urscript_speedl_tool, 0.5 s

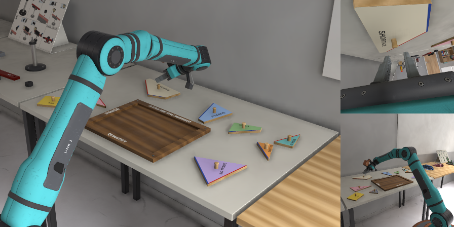R -29 715 1859, -67 57 47, -57 0 -82, 30. Base. Camera 776, 1 43 90, 100 -1 0

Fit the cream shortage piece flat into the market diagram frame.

speedl(in_tool([0.034, -0.001, 0.032, 0.00, 0.00, 0.00]), a=5)
rq_move(186)
set_base([0.000, 0.000, 0.000])
